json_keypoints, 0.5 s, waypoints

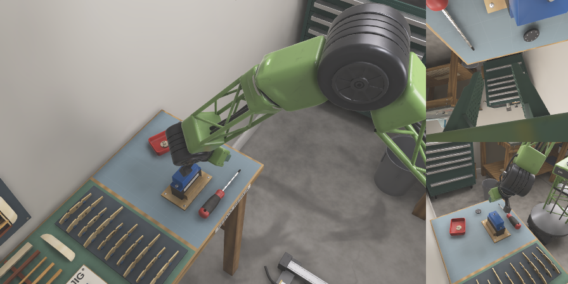R 842 -101 955, -14 -57 -81, 97 -23 -1, 44. Base. Camera 599 541 1886, 24 -57 -79, -93 -37 -1
{"arm": {"points": [858.5, -32.2, 1052.4, 810.6, -93.3, 955.4, 873.1, -107.9, 955.0]}, "base": [0.0, 0.0, 0.000]}

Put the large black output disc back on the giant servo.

{"arm": {"points": [851.9, -129.2, 1015.3, 820.7, -121.9, 895.3, 883.2, -136.5, 895.3]}, "base": [-0.1, 0.2, 0.000]}
